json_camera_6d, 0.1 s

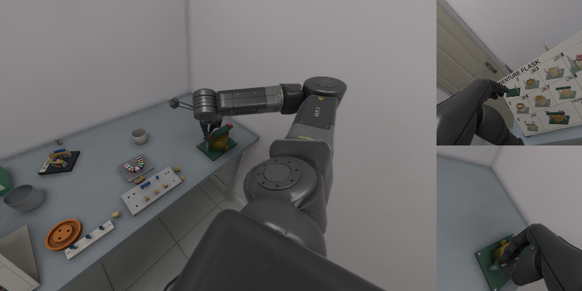R -47 -50 663, -10 69 71, 22 -68 70, 4, tips 10 35 124, 22 47 122, 3 60 126, -10 43 56, -22 42 51. L -511 301 0, -38 51 77, 78 63 -3, 96, tips 15 12 123, 21 -106 124, 4 -106 125, -13 -107 122, -28 -104 102. Base. Head -60 43. Camera 1318, 9 -69 -71
{"right": {"position": [-0.047, -0.050, 0.663], "rotation": [-0.971, -0.224, 0.082, 0.217, -0.683, 0.697], "gripper": 0.004, "thumb": [0.010, 0.035, 0.124], "index": [0.022, 0.047, 0.122], "middle": [0.003, 0.060, 0.126], "ring": [-0.010, 0.043, 0.056], "little": [-0.022, 0.042, 0.051]}, "left": {"position": [-0.511, 0.301, 0.000], "rotation": [0.501, -0.589, 0.634, 0.779, 0.626, -0.033], "gripper": 0.096, "thumb": [0.015, 0.012, 0.123], "index": [0.021, -0.106, 0.124], "middle": [0.004, -0.106, 0.125], "ring": [-0.013, -0.107, 0.122], "little": [-0.028, -0.104, 0.102]}, "base": [0.000, 0.000, 0.000], "head": [-1.043, 0.749]}

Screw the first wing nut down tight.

{"right": {"position": [-0.045, -0.049, 0.665], "rotation": [-0.869, -0.404, 0.285, 0.486, -0.596, 0.639], "gripper": 0.000, "thumb": [0.026, 0.059, 0.114], "index": [0.021, 0.046, 0.122], "middle": [0.005, 0.042, 0.117], "ring": [-0.011, 0.042, 0.056], "little": [-0.021, 0.041, 0.051]}, "left": {"position": [-0.511, 0.301, 0.001], "rotation": [0.501, -0.589, 0.634, 0.779, 0.627, -0.033], "gripper": 0.096, "thumb": [0.015, 0.012, 0.123], "index": [0.021, -0.106, 0.124], "middle": [0.004, -0.106, 0.125], "ring": [-0.013, -0.107, 0.122], "little": [-0.028, -0.104, 0.102]}, "base": [0.000, 0.000, -0.001], "head": [-1.043, 0.749]}
